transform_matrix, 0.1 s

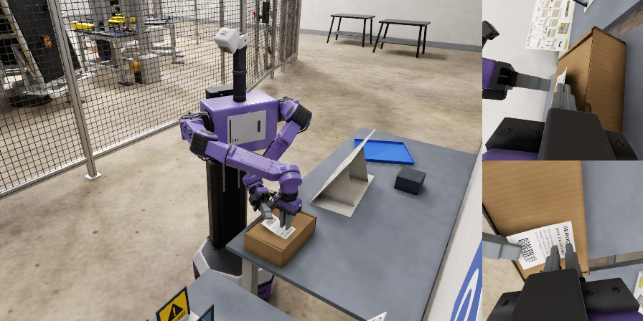R 599 -71 898, 0 0 -100, 90 44 0, 13. L 514 -96 882, 96 -16 -23, -25 -13 -96, 0. Base. Camera 1466 -673 1733, -79 38 -47, 43 90 0
right matrix: -0.444 0.896 0.000 0.599 0.896 0.444 -0.003 -0.071 -0.003 -0.001 -1.000 0.898; gripper: 0.013
left matrix: -0.124 -0.254 0.959 0.514 -0.979 -0.127 -0.160 -0.096 0.162 -0.959 -0.233 0.882; gripper: 0.000
base: 0.000 0.000 0.000

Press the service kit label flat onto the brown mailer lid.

right matrix: -0.445 0.896 -0.001 0.595 0.896 0.445 0.001 -0.063 0.001 0.000 -1.000 0.874
left matrix: -0.128 -0.233 0.964 0.513 -0.980 -0.116 -0.158 -0.097 0.149 -0.966 -0.213 0.878
